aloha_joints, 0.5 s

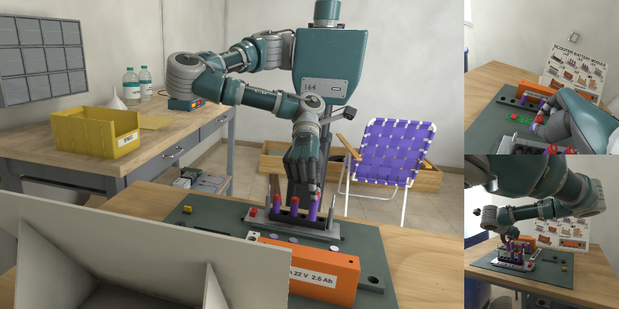R joints 80 30 -108 130 14 -89 127, 462 35 938, 30 28 -91, 95 -21 24, 6, tips 15 31 125, 15 60 126, 6 44 64, -10 42 57, -22 41 52. Torso joints 717. Base. Camera 1102 28 1250, -90 -26 -35, -29 96 4
[1.396, 0.516, -1.890, 2.270, 0.249, -1.559, 2.220, 0.06, 0.015, 0.031, 0.125, 0.015, 0.060, 0.126, 0.006, 0.044, 0.064, -0.010, 0.042, 0.057, -0.022, 0.041, 0.052, 0.717, 0.000, 0.000, 0.000]

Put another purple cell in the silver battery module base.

[1.372, 0.593, -1.996, 2.378, 0.057, -1.456, 2.141, 0.00, 0.016, 0.040, 0.122, 0.017, 0.052, 0.124, 0.006, 0.044, 0.063, -0.010, 0.043, 0.057, -0.022, 0.041, 0.051, 0.717, 0.000, 0.000, 0.000]
